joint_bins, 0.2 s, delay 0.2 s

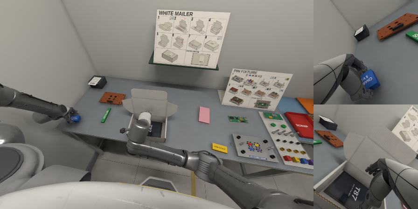R joints 29 -1 -74 102 -18 -98 75, 461 149 933, 14 1 -99, 99 6 14, 104, tips 9 -9 133, 24 112 135, 6 113 136, -11 113 131. L joints 63 79 -129 81 146 16 -15, 471 707 829, 0 0 -100, -95 -32 0, 42, tips 13 -18 134, 25 -77 135, 7 -77 135, -11 -77 132. Torso joints 855. Base. Head 10 50. Camera 131 18 1548, 63 10 -77, 17 -99 0

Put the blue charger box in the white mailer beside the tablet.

128 128 128 128 128 128 128 255 128 128 128 128 128 128 128 128 128 128 128 128 165 139 100 141 142 121 114 68 128 128 128 128 128 128 128 128 128 128 128 128 128 128 128 128 128 128
